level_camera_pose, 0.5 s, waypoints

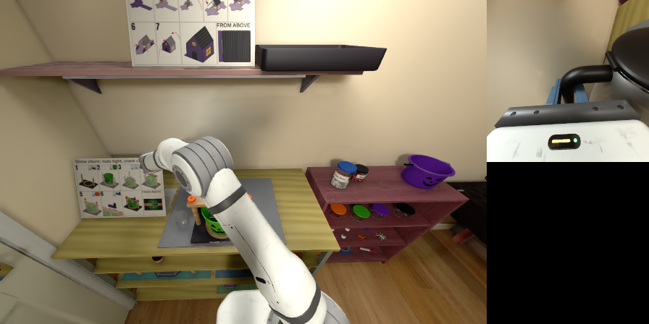R -216 426 647, 52 27 81, 38 78 -51, 23. Base. Camera 728, 0 61 79, 100 0 0
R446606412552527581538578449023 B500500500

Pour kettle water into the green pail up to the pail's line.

R450600406550521584531586460010
